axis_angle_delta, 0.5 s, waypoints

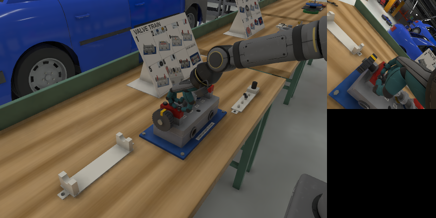R 540 4 979, 0 1 -100, 100 0 0, 8, tips 14 24 90, 15 54 92, 6 36 62. Base. Camera 228 527 1388, 48 -68 -56, -80 -59 3

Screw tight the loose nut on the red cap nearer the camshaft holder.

position: -0.8 -0.9 0.0; rotation: -0.95 -0.31 0.02 0.6; gripper: 0.9; thumb: 0.0 0.1 0.0; index: 0.0 -0.1 -0.1; middle: 0.0 0.0 -0.1
base: 0.0 0.0 0.0
